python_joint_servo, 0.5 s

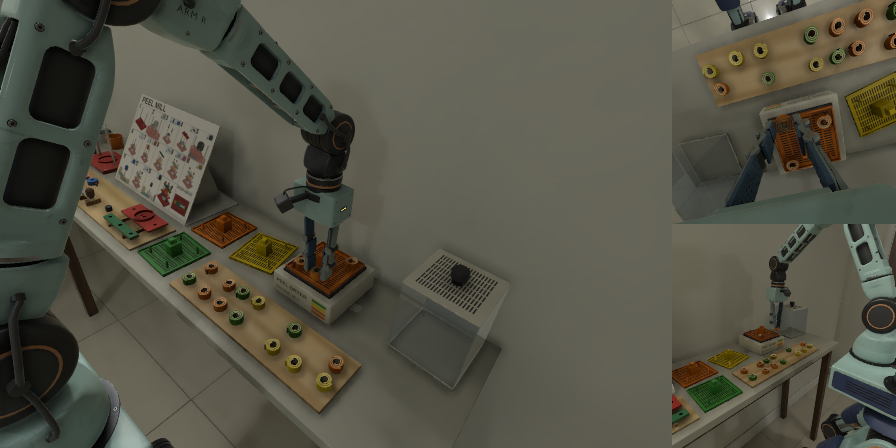R joints -3 23 -7 107 3 51 -5, 491 -22 933, 0 0 -100, 1 100 0, 31. Torso joints 314. Base. Camera 43 -376 1401, 69 49 -54, 62 -78 8
arm.servo_j([-0.050, 0.397, -0.121, 1.860, 0.060, 0.893, -0.088])
arm.gripper.move(0.031)
torso.move(0.314)
base.move(0.000, 0.000, 0.000)

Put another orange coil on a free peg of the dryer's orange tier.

arm.servo_j([-0.031, 0.463, -0.121, 1.762, 0.067, 0.916, -0.107])
arm.gripper.move(0.027)
